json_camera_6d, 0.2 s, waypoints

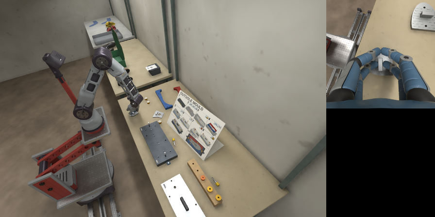R -273 19 1467, -31 33 89, 73 -52 45, 0, tips 18 -6 147, 18 8 147, -18 12 147, -18 -14 147. Base. Camera 1035, -11 -71 -69
{"arm": {"position": [-0.273, 0.019, 1.467], "rotation": [-0.616, -0.784, 0.079, 0.725, -0.525, 0.446], "gripper": 0.000, "thumb": [0.018, -0.006, 0.147], "index": [0.018, 0.008, 0.147], "middle": [-0.018, 0.012, 0.147], "ring": [-0.018, -0.014, 0.147]}, "base": [0.000, 0.000, 0.000]}

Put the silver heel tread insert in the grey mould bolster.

{"arm": {"position": [-0.273, 0.020, 1.468], "rotation": [-0.614, -0.786, 0.071, 0.725, -0.526, 0.445], "gripper": 0.000, "thumb": [0.018, -0.001, 0.145], "index": [0.018, 0.001, 0.144], "middle": [-0.018, 0.006, 0.145], "ring": [-0.018, -0.008, 0.145]}, "base": [0.000, -0.001, 0.000]}
